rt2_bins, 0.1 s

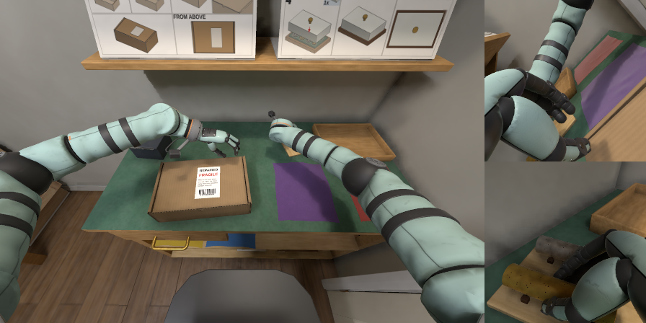R 736 -198 26, 62 17 -76, 27 -96 0, 19, tips 12 20 104, 16 52 105, 2 51 105. L 496 41 144, 2 -39 -92, -3 92 -39, 29, tips 12 -19 104, 18 -60 105, 3 -60 105. Base. Head 0 43. Camera 155 0 537, 62 0 -79, 0 -100 0

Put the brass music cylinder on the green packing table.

0 128 128 131 128 128 128 245 128 128 128 128 128 128 128 128 128 128 128 128 128 128 128 164 128 128 128 128 128 128 128 128 128 128 128 128 128 128
